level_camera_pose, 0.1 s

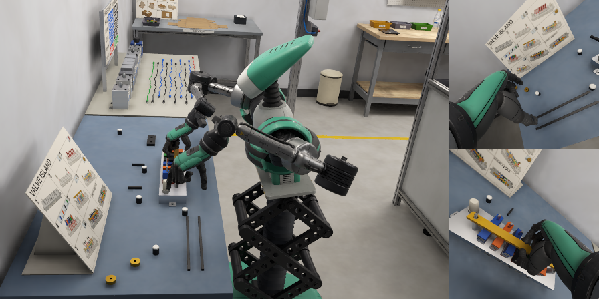R -131 805 1565, 2 100 -5, -99 1 -15, 6, tips 18 32 107, 18 60 108, 7 45 63, -10 43 56, -22 42 50. L -65 675 1140, 0 100 0, 100 0 10, 59, tips 15 3 125, 15 -97 125, 6 -44 74, -10 -40 66, -21 -39 59. Base. Camera 897, 3 44 90, 100 -7 0
R467701641502600495401501485006t500500500i500500500m500500500r500500500l500500500 L484669535500600500600500510059t500500500i500500500m500500500r500500500l500500500 B500500500

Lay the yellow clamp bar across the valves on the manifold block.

R467703641502600495401501485000t500507496i502492496 Li500500501r500500499
